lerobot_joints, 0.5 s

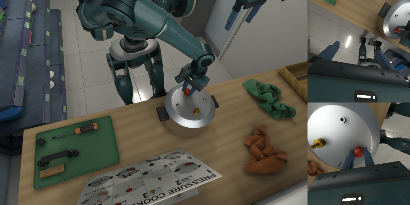R joints 126 -3 -131 91 -46 55 142, 424 28 985, -1 0 -100, -97 -23 1, 28. L joints 151 56 -119 110 -53 102 -131, 353 267 1209, 0 0 -100, 0 -100 0, 110. Torso joints 408. Base. Camera 677 -347 1552, -41 31 -86, 51 86 7
{"right_j1.pos": 125.7, "right_j2.pos": -2.8, "right_j3.pos": -131.2, "right_j4.pos": 91.4, "right_j5.pos": -45.8, "right_j6.pos": 55.3, "right_j7.pos": 142.4, "right_grip.pos": 25, "left_j1.pos": 150.7, "left_j2.pos": 55.9, "left_j3.pos": -119.1, "left_j4.pos": 109.5, "left_j5.pos": -52.7, "left_j6.pos": 102.0, "left_j7.pos": -130.9, "left_grip.pos": 100, "t1.pos": 408.3, "forward.pos": 0.0, "left.pos": 0.0, "turn_left.pos": 0.0}

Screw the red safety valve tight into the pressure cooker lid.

{"right_j1.pos": 126.6, "right_j2.pos": -3.6, "right_j3.pos": -132.2, "right_j4.pos": 91.4, "right_j5.pos": -44.0, "right_j6.pos": 54.8, "right_j7.pos": 148.5, "right_grip.pos": 0, "left_j1.pos": 150.8, "left_j2.pos": 56.0, "left_j3.pos": -119.1, "left_j4.pos": 109.6, "left_j5.pos": -52.7, "left_j6.pos": 102.0, "left_j7.pos": -130.9, "left_grip.pos": 100, "t1.pos": 408.3, "forward.pos": 0.0, "left.pos": 0.0, "turn_left.pos": 0.0}
